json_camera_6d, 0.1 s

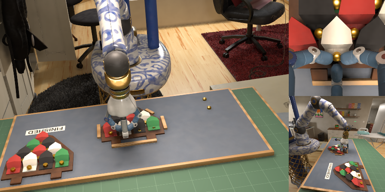R -61 115 1202, 7 81 58, 92 17 -35, 12, tips 0 -15 132, 13 8 132, -11 6 131. Base. Camera 707, -8 -87 -49
{"arm": {"position": [-0.061, 0.115, 1.202], "rotation": [0.387, -0.554, 0.737, 0.920, 0.172, -0.353], "gripper": 0.012, "thumb": [0.000, -0.015, 0.132], "index": [0.013, 0.008, 0.132], "middle": [-0.011, 0.006, 0.131]}, "base": [0.000, 0.000, 0.000]}

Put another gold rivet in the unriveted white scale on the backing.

{"arm": {"position": [-0.057, 0.103, 1.198], "rotation": [0.387, -0.555, 0.737, 0.920, 0.172, -0.353], "gripper": 0.024, "thumb": [0.000, -0.021, 0.132], "index": [0.017, 0.011, 0.132], "middle": [-0.017, 0.010, 0.132]}, "base": [0.000, 0.000, 0.000]}
